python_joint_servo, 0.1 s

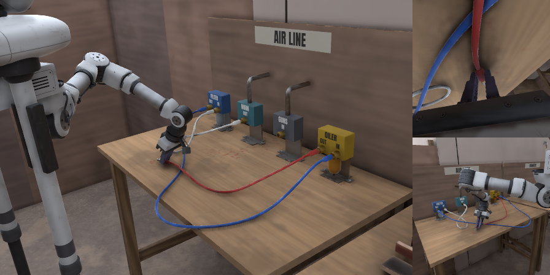R joints -31 105 117 113 93 89 12, 665 -28 21, 1 50 -87, -100 1 0, 15. Torso joints 687. Camera -365 -1060 680, 73 58 -37, 60 -80 -8
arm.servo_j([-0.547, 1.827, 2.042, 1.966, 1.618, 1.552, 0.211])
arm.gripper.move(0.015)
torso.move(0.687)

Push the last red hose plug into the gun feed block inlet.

arm.servo_j([-0.532, 1.875, 1.987, 1.976, 1.586, 1.571, 0.267])
arm.gripper.move(0.000)
